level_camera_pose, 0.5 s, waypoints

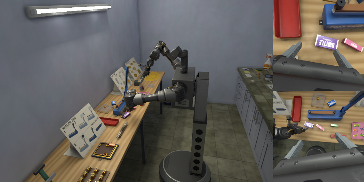R 4 710 1836, -48 88 1, 2 0 100, 110. L -170 1000 1674, -42 86 28, 55 0 83, 108. Base. Camera 1076, -3 41 91, 100 6 0
R501677709452588501502500600110 L458750669458586528555500583108 B500500500

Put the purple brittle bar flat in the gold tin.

L457753680459586529558500582108
